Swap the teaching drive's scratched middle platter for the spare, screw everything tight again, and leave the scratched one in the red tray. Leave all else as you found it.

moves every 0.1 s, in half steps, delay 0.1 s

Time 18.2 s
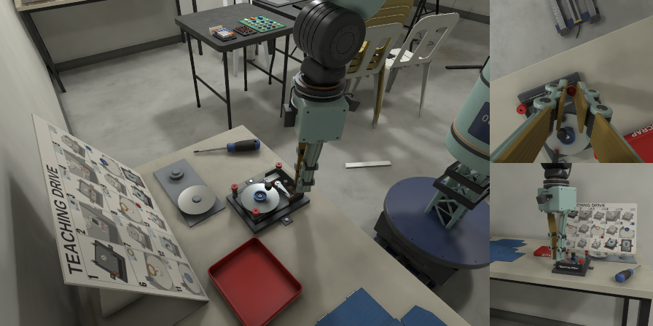C543 R533625372500600500522500402015e599446401

R500500500500418500500
R500500500502416502500
R500500500500416500500
R500500500500416500500
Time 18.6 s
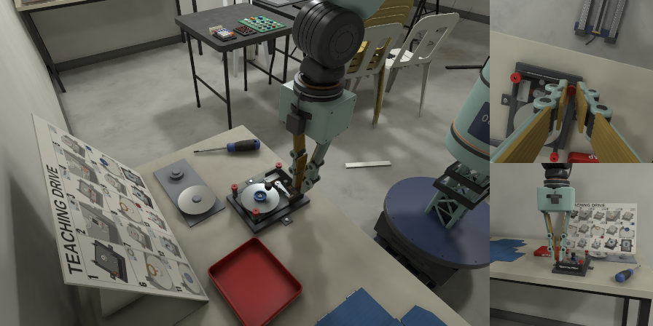C543 R533625372500600499579500439015e599447401

R500500500500418500500
R500500500502416502500
R500500500500416502500
R500500500500418500500
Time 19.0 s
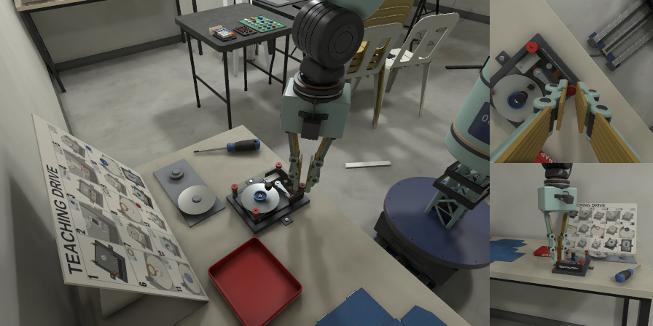C543 R533625372500600500599500489015e599446401

R500500500500418500500
R500500500502416502500
R500500500502416502500
R500500500500418500500
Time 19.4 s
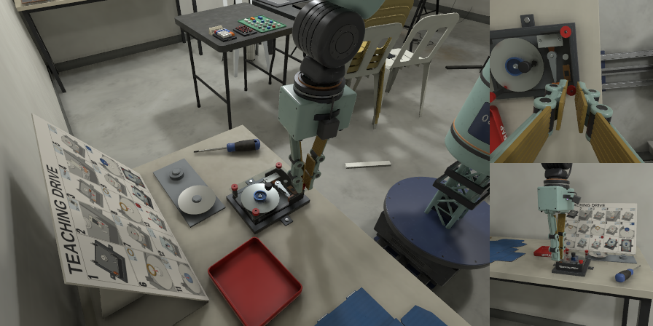C543 R533625372499600500587500549015e599446400

R500500500500418500500
R500500500500416500500
R500500500502416500500
R500500500500416500500
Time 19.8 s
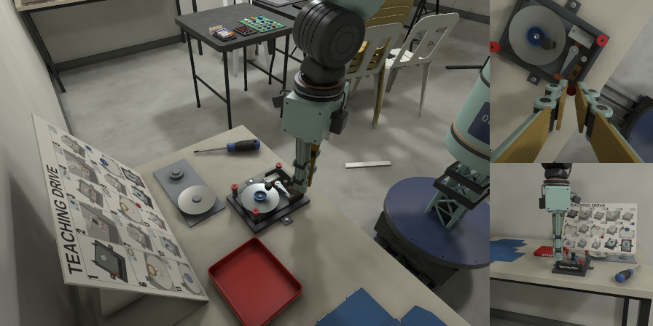C543 R533625372500600500543500590015e599446400

R500502500500418500500
R500502500500418500500
R500502500500426500500
R500502500500458500500
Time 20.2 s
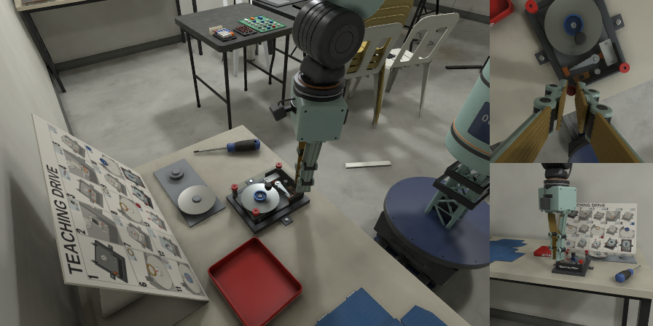C543 R533625372500600500485500599015e599447401

hold
R500502500500500500500
hold
R500502500500500500510
R500502500500500500508
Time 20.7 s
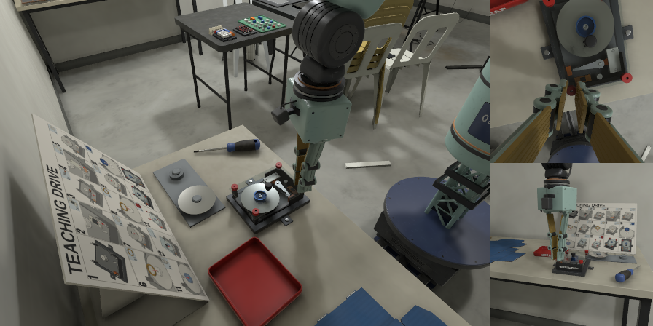C543 R533625372500600500479500598015e599447401

hold
hold
R500498500500510500500
R500498500500542500500
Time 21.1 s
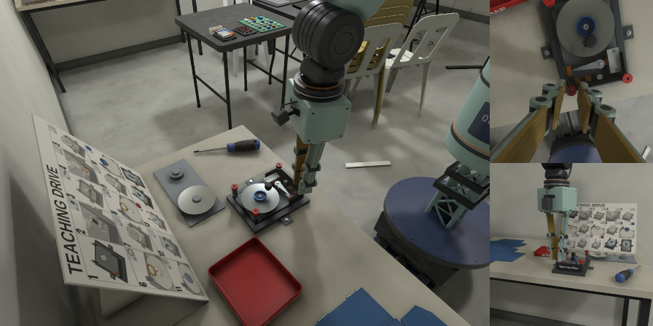C543 R533625372500600500480500598023e599447401

R500500500500570500500
R500500500500582500500
R500500500500584500500
R500500500500584500500
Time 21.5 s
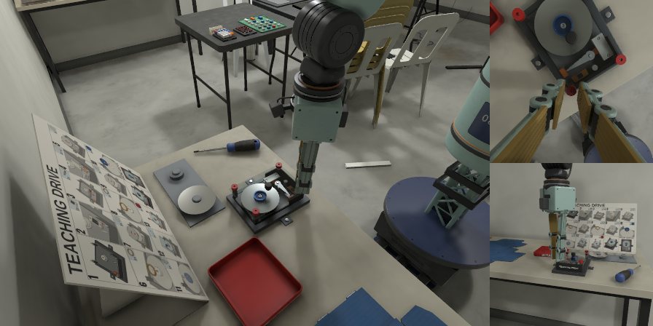C543 R533625372500600500530500596023e599447401

R500500500500584500500
R500500500500584500500
R500500500500584500500
R500500500500582500500
